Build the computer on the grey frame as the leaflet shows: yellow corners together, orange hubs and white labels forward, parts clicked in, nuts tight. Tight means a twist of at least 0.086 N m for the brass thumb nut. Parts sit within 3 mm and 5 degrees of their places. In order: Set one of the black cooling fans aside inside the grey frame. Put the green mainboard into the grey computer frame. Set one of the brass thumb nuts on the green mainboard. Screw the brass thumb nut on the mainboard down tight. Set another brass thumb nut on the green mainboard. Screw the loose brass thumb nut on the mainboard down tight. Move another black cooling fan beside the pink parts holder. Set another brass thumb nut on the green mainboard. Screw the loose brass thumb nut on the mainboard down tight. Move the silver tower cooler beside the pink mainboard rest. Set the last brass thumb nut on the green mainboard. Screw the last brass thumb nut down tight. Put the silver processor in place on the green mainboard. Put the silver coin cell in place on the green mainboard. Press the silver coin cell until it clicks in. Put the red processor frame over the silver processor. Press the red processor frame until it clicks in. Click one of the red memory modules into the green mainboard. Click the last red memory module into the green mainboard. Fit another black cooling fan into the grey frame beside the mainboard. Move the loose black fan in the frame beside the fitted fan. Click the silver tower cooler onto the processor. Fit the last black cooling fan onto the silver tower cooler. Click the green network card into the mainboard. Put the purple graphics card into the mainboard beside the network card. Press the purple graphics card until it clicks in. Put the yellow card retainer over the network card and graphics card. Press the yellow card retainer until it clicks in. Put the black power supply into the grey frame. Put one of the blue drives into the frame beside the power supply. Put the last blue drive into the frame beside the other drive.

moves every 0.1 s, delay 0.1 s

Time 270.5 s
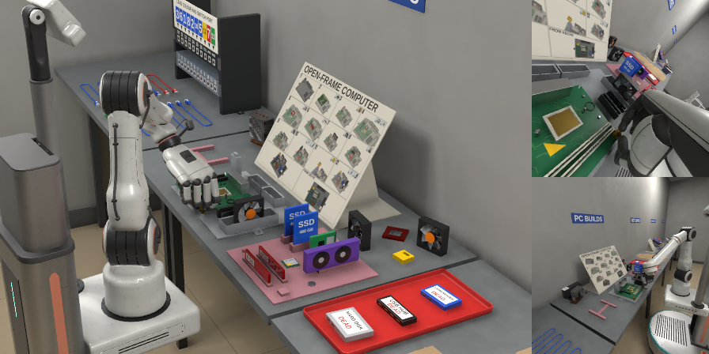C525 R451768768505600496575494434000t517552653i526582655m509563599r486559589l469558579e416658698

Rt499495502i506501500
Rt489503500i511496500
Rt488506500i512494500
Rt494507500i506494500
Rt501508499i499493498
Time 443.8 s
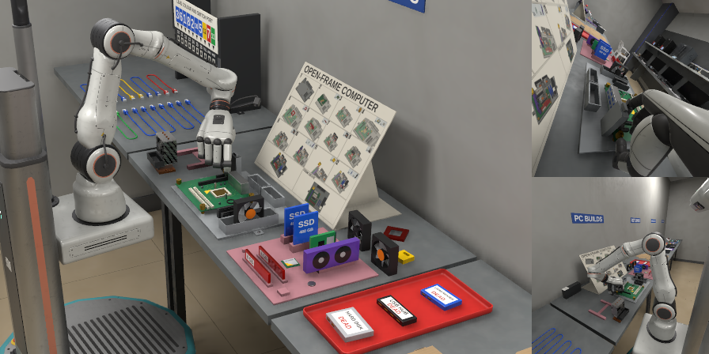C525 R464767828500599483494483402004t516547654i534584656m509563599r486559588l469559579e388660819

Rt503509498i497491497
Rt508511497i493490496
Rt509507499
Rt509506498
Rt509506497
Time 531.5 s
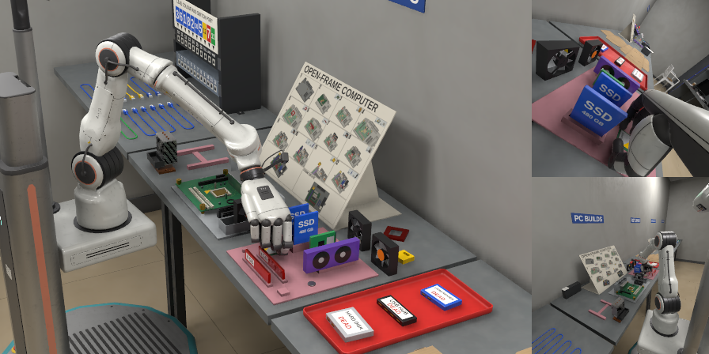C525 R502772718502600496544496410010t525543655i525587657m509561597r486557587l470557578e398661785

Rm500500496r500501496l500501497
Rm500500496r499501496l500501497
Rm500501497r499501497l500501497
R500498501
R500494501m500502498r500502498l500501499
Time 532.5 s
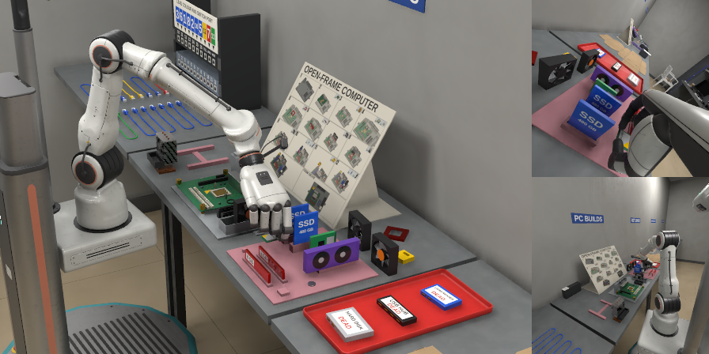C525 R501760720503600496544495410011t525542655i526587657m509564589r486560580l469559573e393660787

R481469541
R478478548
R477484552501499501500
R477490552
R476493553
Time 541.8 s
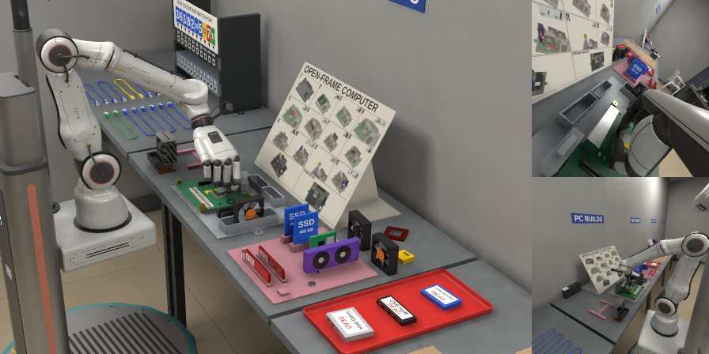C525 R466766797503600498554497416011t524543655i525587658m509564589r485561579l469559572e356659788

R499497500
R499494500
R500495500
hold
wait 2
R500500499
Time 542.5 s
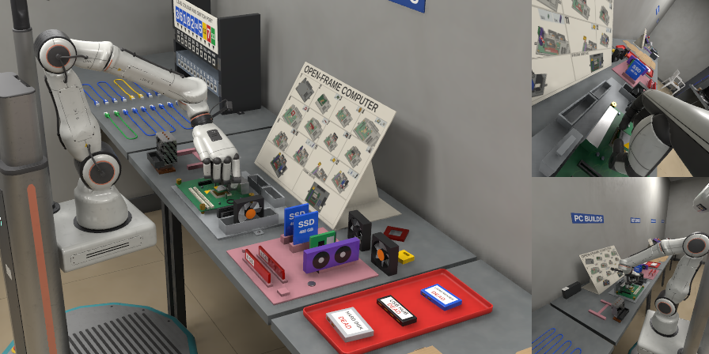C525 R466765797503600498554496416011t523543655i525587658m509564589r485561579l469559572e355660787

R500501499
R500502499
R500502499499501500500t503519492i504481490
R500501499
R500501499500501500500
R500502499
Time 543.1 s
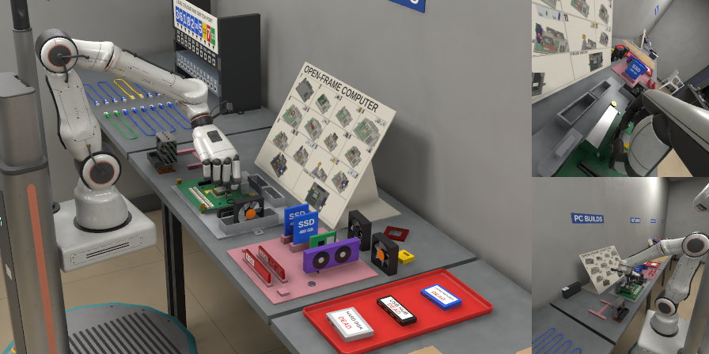C525 R466766796503600497553496415011t524543655i526587658m509564589r485561579l469559572e356659788

hold
R499501500
R499502500
R500503499
R500499500
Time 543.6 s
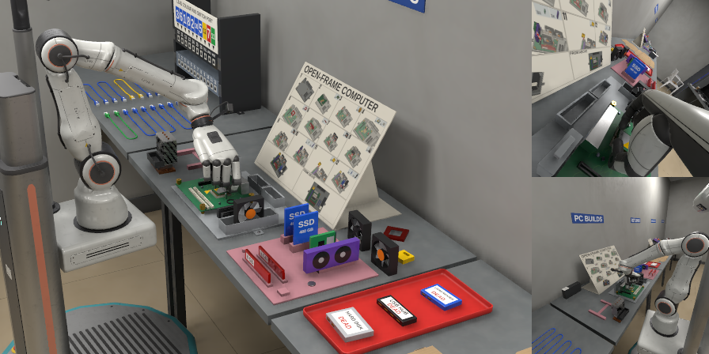C525 R466766796503600497553496415011t525543655i526587658m509564589r485561579l469559572e356659788

hold
hold
R500500499
hold
hold
R500497500
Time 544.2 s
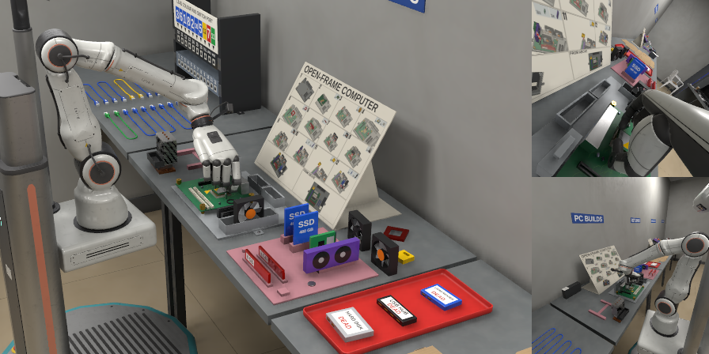C525 R466766796503600497553496415011t525543655i526587658m509564589r485561579l469559572e356659788

R500495500
R500496500
hold
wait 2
R500500500
R499501500
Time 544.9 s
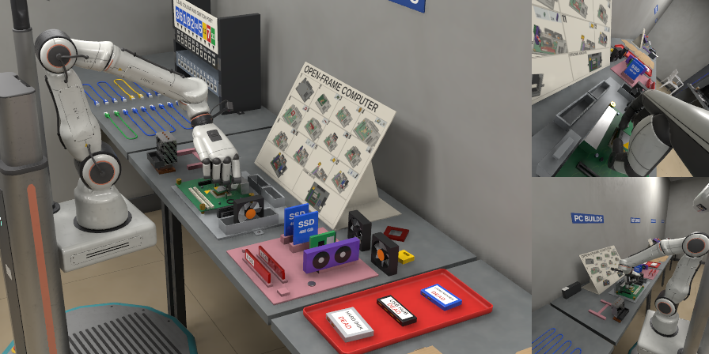C525 R466765796503600497553496415011t525543655i526587658m509564589r485561579l469559572e355659788

hold
R499501500
R499502500
hold
R499501500
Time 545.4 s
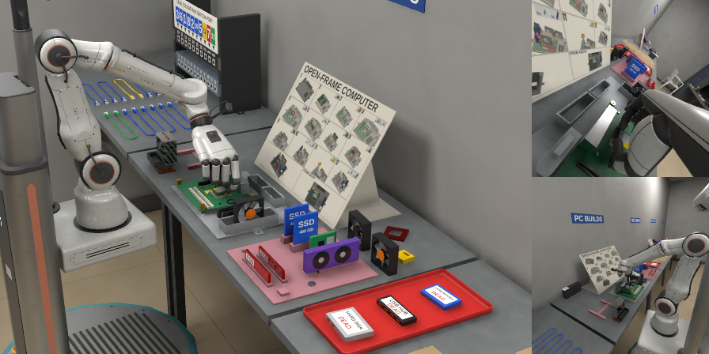C525 R465766796503600497553496415011t525543655i526587658m509564589r485561579l469559572e355659787

R499502500
hold
R500499500
hold
hold
R500500500
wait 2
R500497500
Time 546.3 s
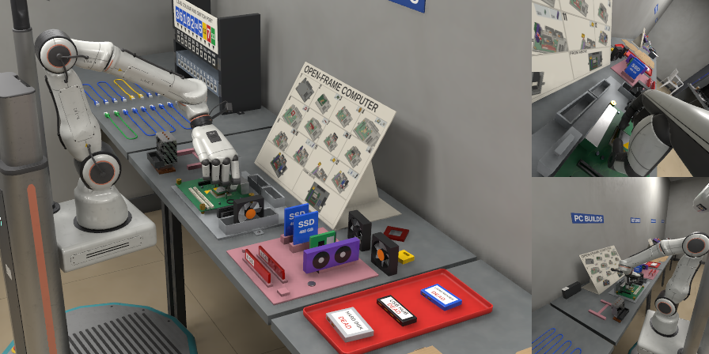C525 R465766797503600497553496415011t525543655i526587658m509564589r485561579l469559572e356659787

R500495500500501499500
hold
R500499500500500500500
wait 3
R501501499
hold
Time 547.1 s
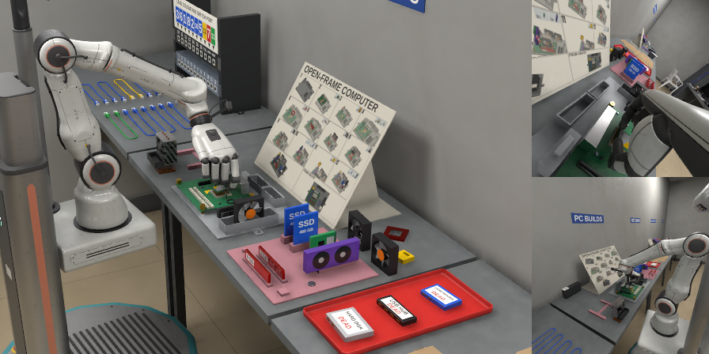C525 R465765797503600497552496415011t525543655i526587658m509564589r485561579l469559572e355660787

R501501500
R501502500
hold
R500502500
hold
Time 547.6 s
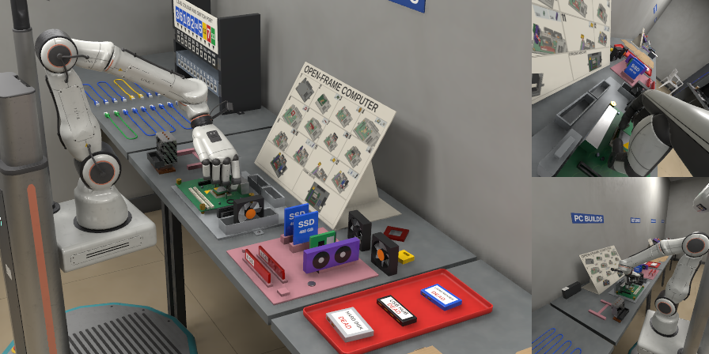C525 R466766796503600497552496415011t525543655i526587658m509564589r485561579l469559572e356659788

R500502500
hold
R500502499
R500502499
R500500500
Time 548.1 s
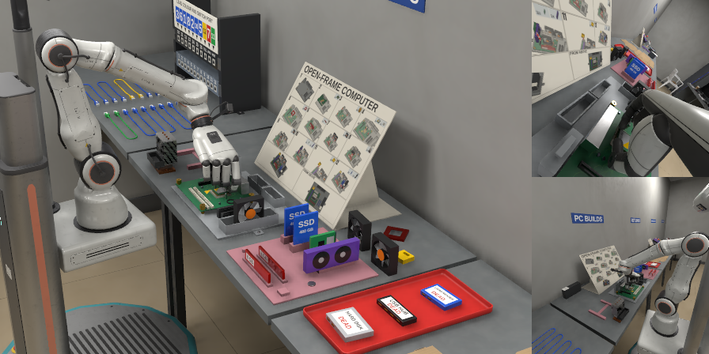C525 R466766796503600497552496415011t525543655i526587658m509564589r485561579l469559572e356659788

hold
hold
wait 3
R500499499
R500496499
R500494500
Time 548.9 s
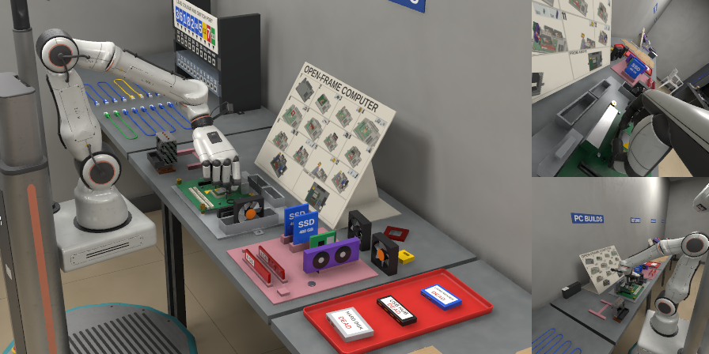C525 R466766796503600497552496415011t525543655i526587658m509564589r485561579l469559572e356659788

hold
R500498500
hold
hold
R500501500500503501500
R500502500500505501500
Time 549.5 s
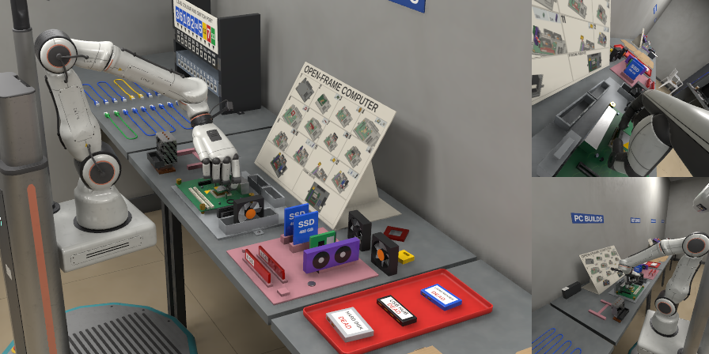C525 R466765796503600497552496415011t525543655i526587658m509564589r485561579l469559572e355659787

R501503500500505500500
R500503500500505500500
hold
hold
hold
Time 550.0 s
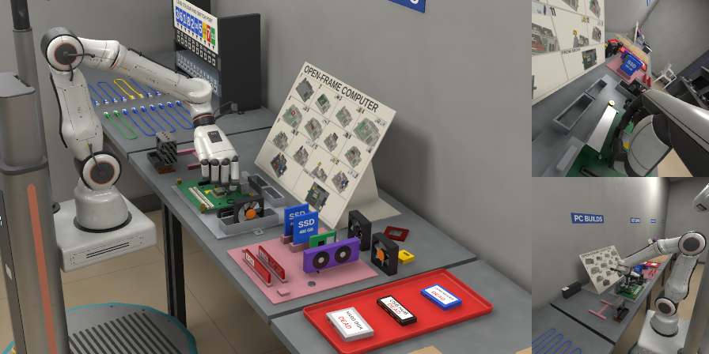C525 R466766796502600497545496411011t525543655i526587658m509564589r485561579l469559572e359659789

hold
R500501499
hold
R500502500
hold
R500501500
R500501500
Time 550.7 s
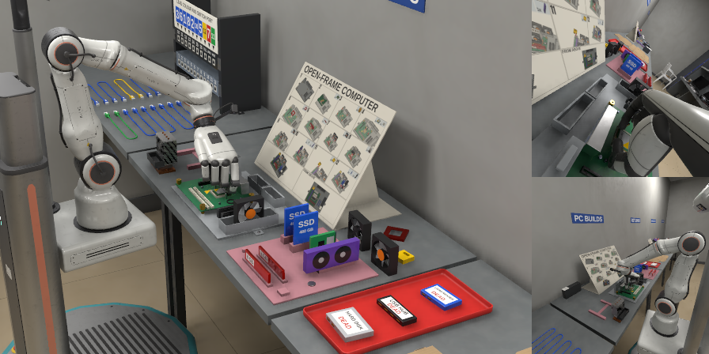C525 R466767796502600497545496411011t525543655i526587658m509564589r485561579l469559572e360658789

R500502500
R500502499
R500500500
hold
Rt503519491
hold
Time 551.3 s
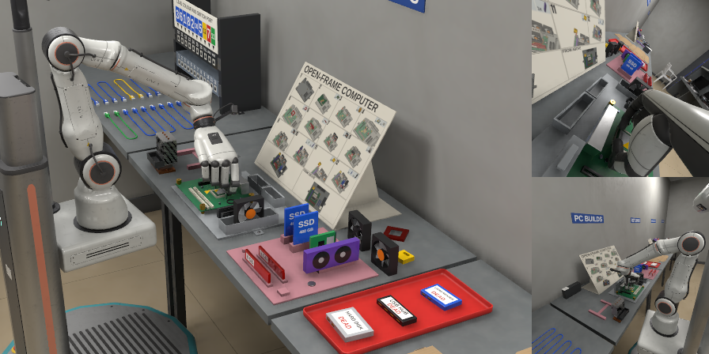C525 R466767797502600497545496411011t525542656i526587658m509564589r485561579l469559572e360658789

hold
hold
hold
R500500499
hold
R500501499
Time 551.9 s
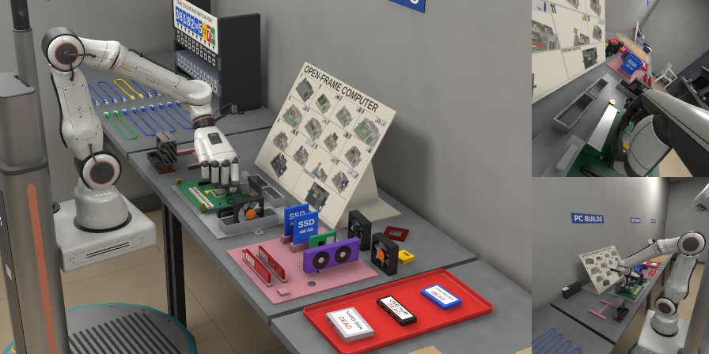C525 R466767796502600497545496411011t525542656i526586658m509564589r485561579l469559572e360658789

R500502499
R500500500
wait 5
Rt502516493i502485492
Rt501506498i501494498
Rt500499500i500501500
hold
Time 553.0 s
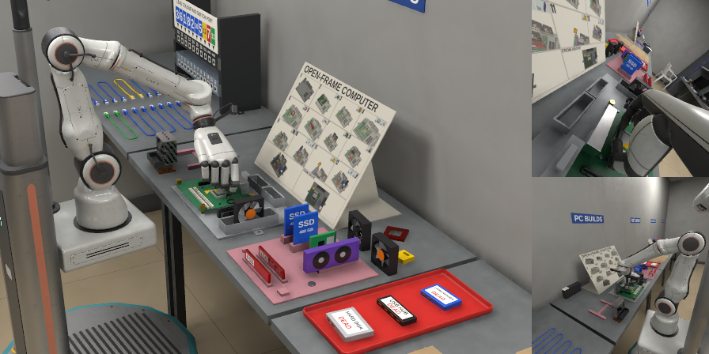C525 R466767796502600497545496411011t526542656i526586658m509564589r485561579l469559572e360658789

R501500500t500497500i500503500
Rt500497500i500503500
Rt500495500i500504500
Rt500495500
Rt500497500
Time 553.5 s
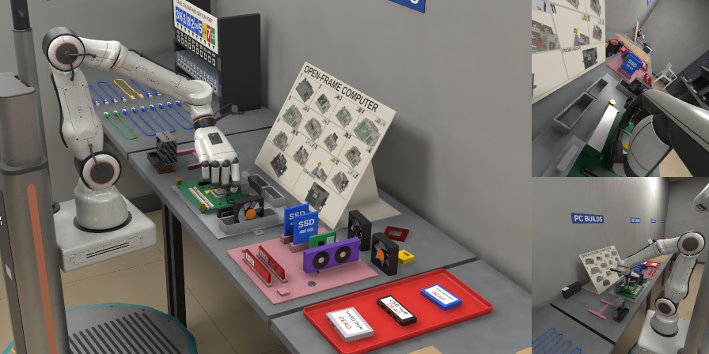C525 R466767796502600497545496411018t525538655i526591657m509564589r485561579l469559572e360658789

hold
Rr501500500l499500500
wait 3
R500487500r499500500l501500500
R501474497501499500500t499506500i499497499m500498516r500496514l503496512
R507466485501496500500t499508499
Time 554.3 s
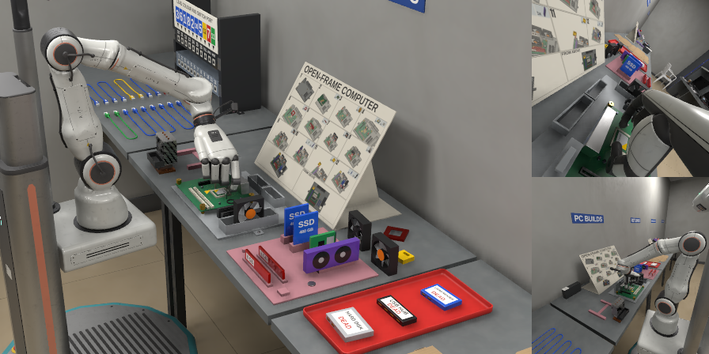C525 R466763796502600497545496411020t525536655i526591657m509563590r486560580l468559573e359659789

R513466471500492500500i499498499r500498511
R520474458499488500500
R523483449499486499500t500499500
R525488446499485499500t500503498i501494497m500500498r500500498l500500499
R525488445498485498500t500499500i500499500m499500500r499500500l500500501
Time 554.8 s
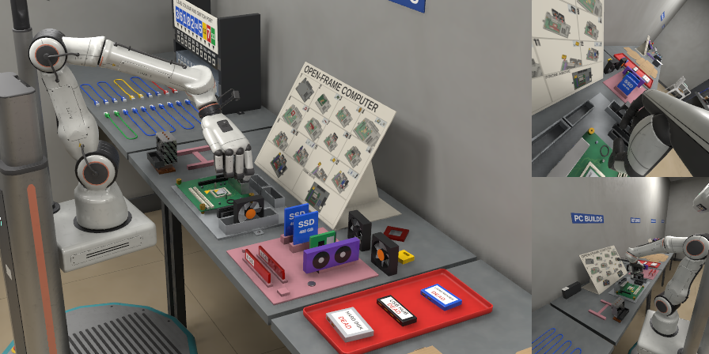C525 R476750776502600498562497422011t524543654i525589656m509562605r486557594l470555584e350661793

R525489447498485498500t500502500i500498500r499500500l500501500
R525489446499485498500t500500501i499503501r500500501l500500501
R524490448499486497500i499502501
R522491451498487497500
R521494454498488498500
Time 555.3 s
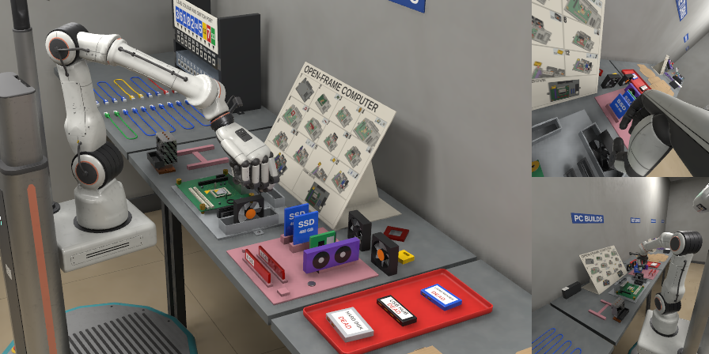C525 R489744748503600499582496443009t524545654i525588656m508562605r486557594l470555585e361658800

R522497454498488498500
R522500454499487498500
R522503452499487498500
R523506450499487498500
R524508448500486498500
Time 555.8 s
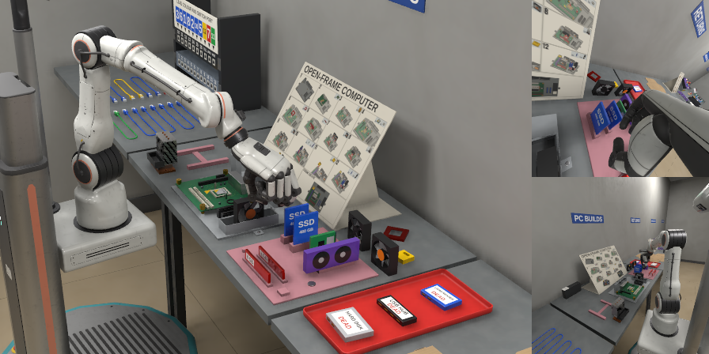C525 R501743722505600498594495465009t524545654i525589657m508562605r486557594l470555585e382658790

R525509447500485498500
R526510446500485498500
R525510449500486498500
R523509453500487498500
R521508456500487498500
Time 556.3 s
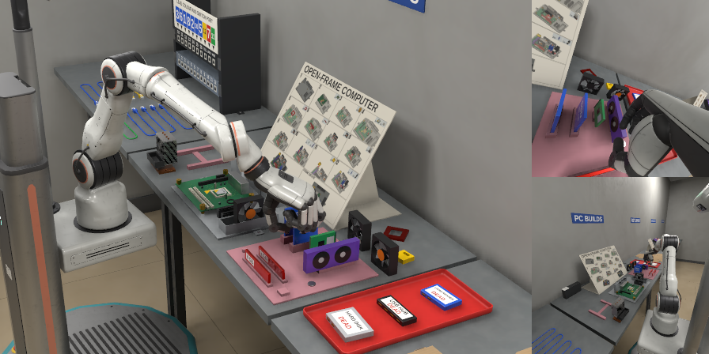C525 R515748693506600499600494493009t524545654i525589657m508562605r486557594l470555585e404668766

R520509460500488498500
R518514463500490498500
R513518474500493498500i501500500
R506519487
R502513498
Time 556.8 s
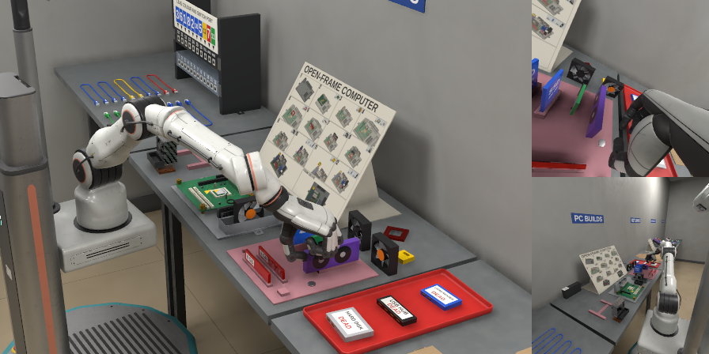C525 R524755674507600501599493511009t524544654i525589657m508562605r486557594l470555585e419690744

R501506502i499500499
hold
R500500501i499500500
hold
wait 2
R499498502
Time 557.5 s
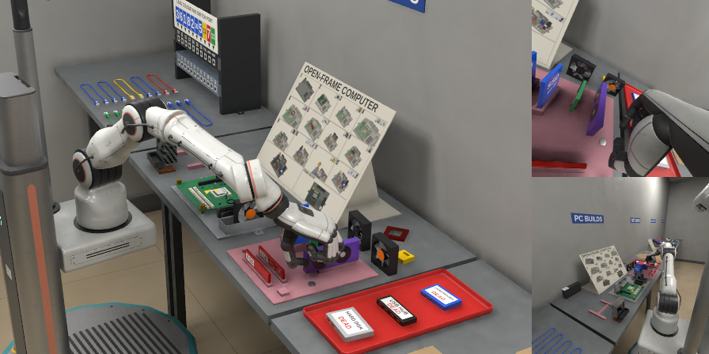C525 R525757674508600501599492511009t524544654i525589657m508562605r486557594l470555585e420691743

hold
hold
hold
R499509503499499500500
R498518505
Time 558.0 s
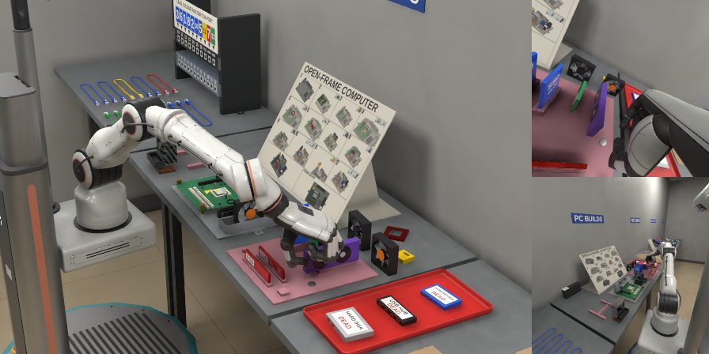C525 R524757674508600500599492511009t524544654i525589657m508562605r486557594l470555585e420690743

R499525506
R499525506
R499522506
R498514504
R499505502
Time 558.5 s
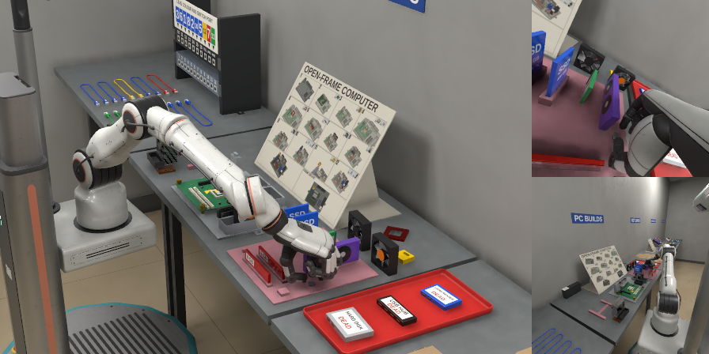C525 R524770677508600500599492512009t524544654i525589657m508562605r486557594l470555585e420690744

R499501501
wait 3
R500500501
R500501501
R500502501
hold
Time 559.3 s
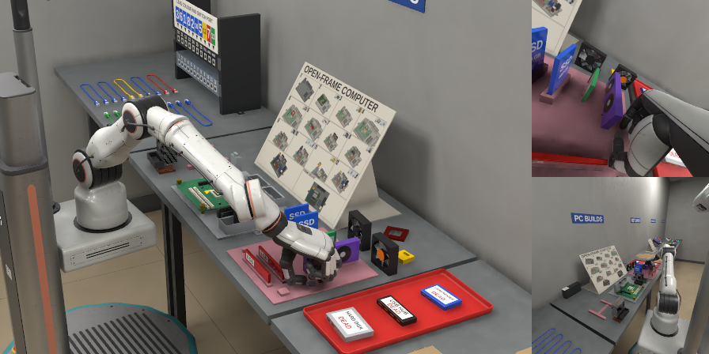C525 R524771677508600500599492512009t524544654i525589657m508562605r486557594l470555585e420689744

R499501501
R499502500
R499502500
R500499501
R500499501i501500500
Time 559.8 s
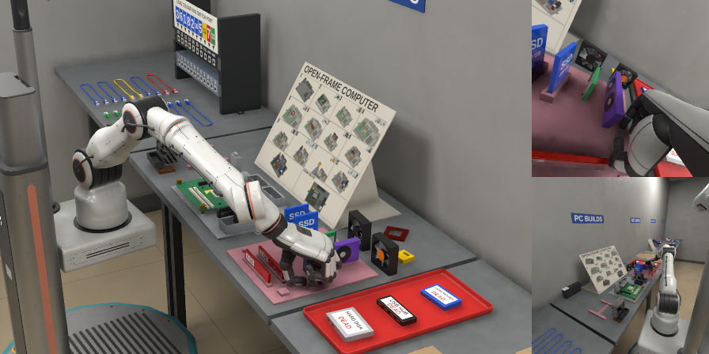C525 R524772677508600500599492512009t525545654i525589657m508562605r486557594l470555585e420690744

Rt500500501
Ri499500500
Ri499500500
hold
Rt499501501i500499500
Rt500504500i501495500
Rt500504500
Rt500504500i500494500
Ri500495500
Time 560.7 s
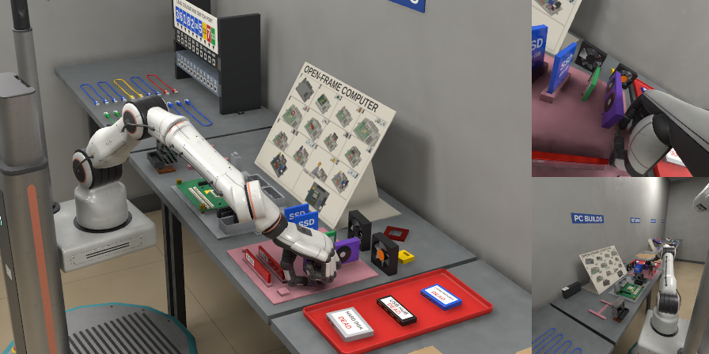C525 R524772677508600500599492512004t525548654i526585657m508561605r486557594l470555585e420690744

Rt500502500i501494500
Rt500499499i500498498l501500499
Rt500502498i500496497m500501497r500501497l501501497
Rm501500495r500500496l501501496
Rt501504499i501496498r500500496l501500496
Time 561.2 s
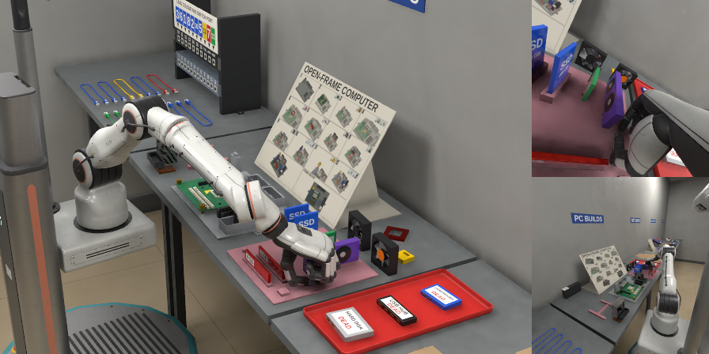C525 R524772677508600500599492512002t524548654i525583657m508562604r486557593l470556584e420690744

R499500501m500500495r500500496l500500496
Rm500500496r500500496
Rm500500496r500501496l500501497
Rm500500496r500501496l501501497
hold
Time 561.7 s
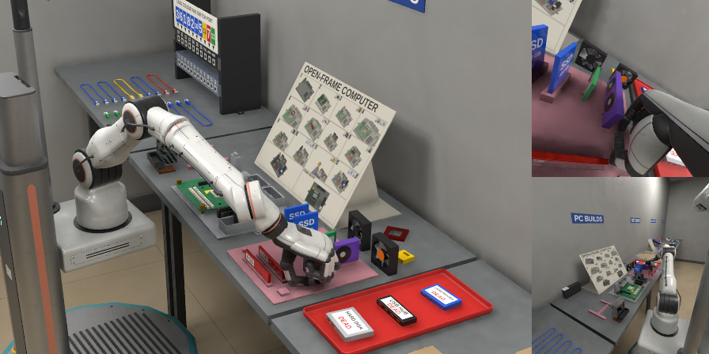C525 R524772677508600500599492512002t524549654i526583657m509562596r486557586l470557578e420690744

R500501501m500501497r499501497l500501498
hold
hold
Rm500501499r500502499l500500499
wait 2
R499498501
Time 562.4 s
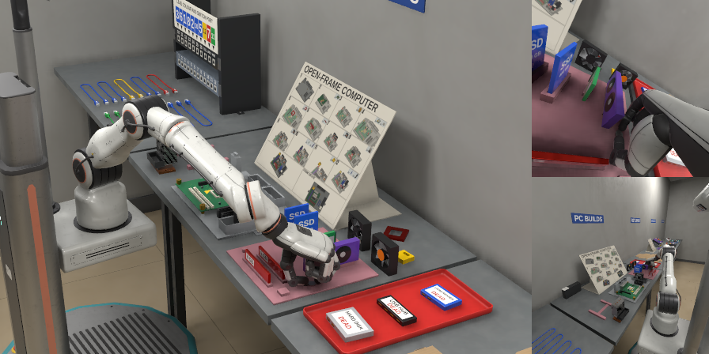C525 R524772677508600500599492512003t524549654i526583657m509564591r486560582l469558574e420690744

R499494501
R500486500
R500476500
R499460501
R499447504
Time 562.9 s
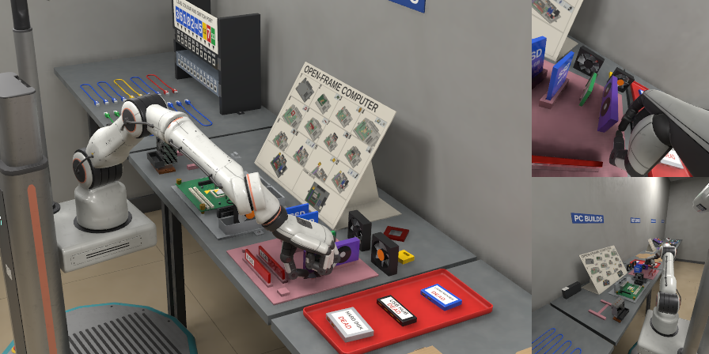C525 R524765677508600500599492512003t525549655i526583657m509564591r486560582l469558574e419689745

R499445516
R498455531
R498471546500501500500
R497484556
R497491560500501501500
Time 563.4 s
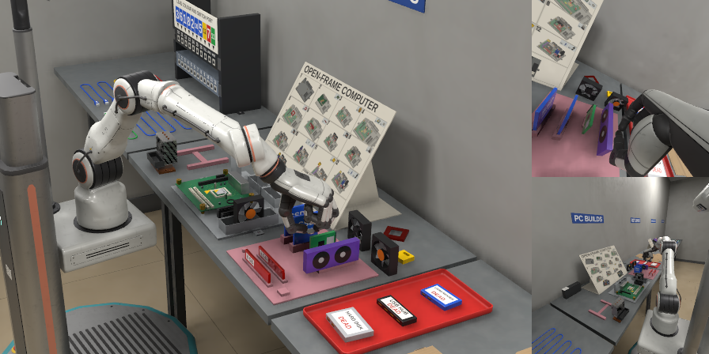C525 R523743693509600500599491511003t525549655i526583657m509564591r486560582l469558574e414677755

R496491560
R496491561501501500500
R496491560501501500500
R496491561
R497491560500501501500
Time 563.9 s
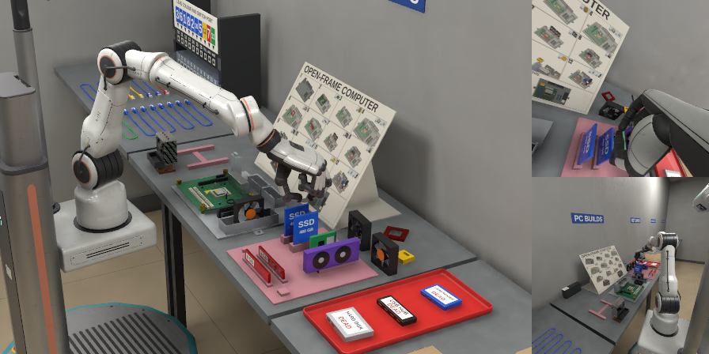C525 R521738726509600499599491508003t525549655i526583657m509564591r486560582l469558574e401663776

R497491560
R496491560501501500500
R496491560
R495492559
R493493560501501500500
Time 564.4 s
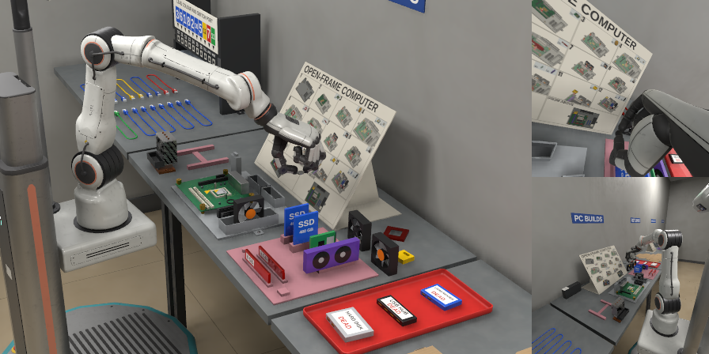C525 R519734758509600499599491506003t525549655i526583657m509564591r486560582l469558574e388658790

R489495560
R483497559
R479500558501501500500
R474502555
R472504553501501501500
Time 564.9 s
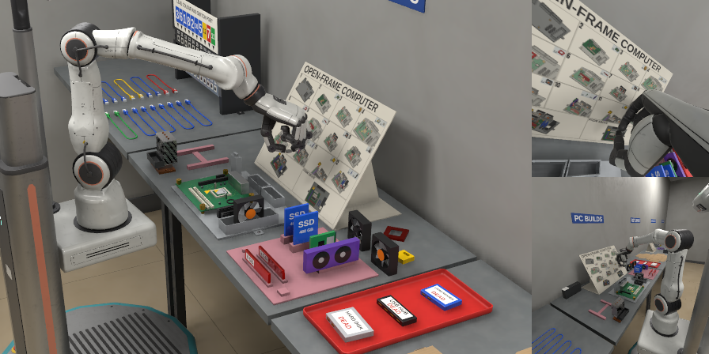C525 R511732790510600499599490504003t525549655i526583657m509564591r486560582l469558574e372657796

R470505553
R470506552501501501500
R470506552
R471506552501501501500
R470506553501501501500
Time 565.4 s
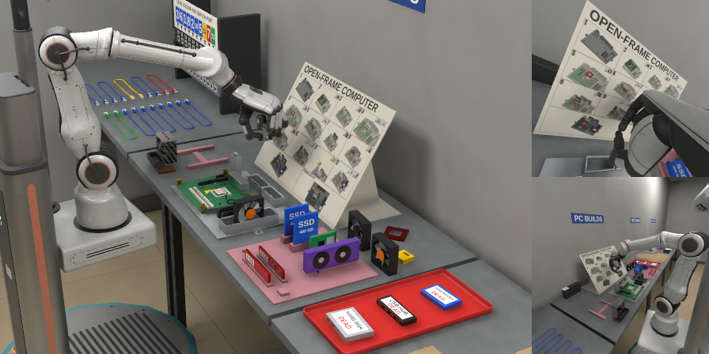C525 R494736819510600499599490502003t525549655i526583657m509564591r486560582l469558574e356659792

R471506552501501501500
R470506553
R471506551501501502500
R475506545
R479505538
